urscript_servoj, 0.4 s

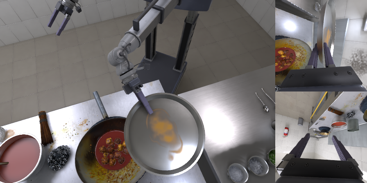R joints 20 4 14 0 -35 0, 627 -380 1240, 77 -28 -57, 34 94 0, 80. L joints -6 142 151 -53 -72 -13, 831 268 1241, 39 73 -57, 27 50 82, 17. Torso joints 887. Camera 1090 383 1903, -42 -25 -87, -45 89 -4
servoj([0.3505, 0.004, 0.014, 0.0050, -0.6088, -0.0078]) # right
rq_move(0) # right
servoj([-0.1074, 0.142, 0.151, -0.9309, -1.2603, -0.2248]) # left
rq_move(200) # left
set_torso([0.887])

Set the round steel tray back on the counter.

servoj([-0.0794, 0.119, 0.128, -1.1063, -1.4108, -0.0873]) # left
rq_move(254) # left
